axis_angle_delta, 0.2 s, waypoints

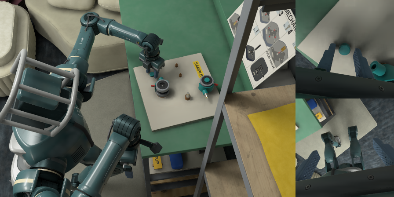R 338 -100 290, 0 0 -100, 0 -100 0, 110. L 341 431 38, -1 0 -100, 83 -56 -1, 37. Base. Camera 470 -532 1337, -9 53 -84, 99 11 -3

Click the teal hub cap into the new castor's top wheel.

right position: 0.0 0.0 0.0
left position: 0.0 0.0 0.0; rotation: -0.18 0.86 0.48 0.1; gripper: 1.3
base: 0.0 0.0 0.0
